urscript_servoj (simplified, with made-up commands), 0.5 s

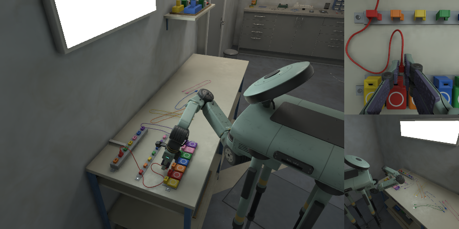R joints 30 107 -70 138 -82 91 94, 509 230 903, 30 9 -95, 30 -95 0, 10. Torso joints 586. Base. Camera -64 833 1810, 53 -62 -57, -76 -65 -1
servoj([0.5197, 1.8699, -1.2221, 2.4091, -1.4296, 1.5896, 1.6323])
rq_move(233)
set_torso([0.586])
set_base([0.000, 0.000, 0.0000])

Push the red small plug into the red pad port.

servoj([0.5176, 1.8723, -1.2061, 2.4065, -1.3760, 1.6035, 1.6263])
rq_move(235)
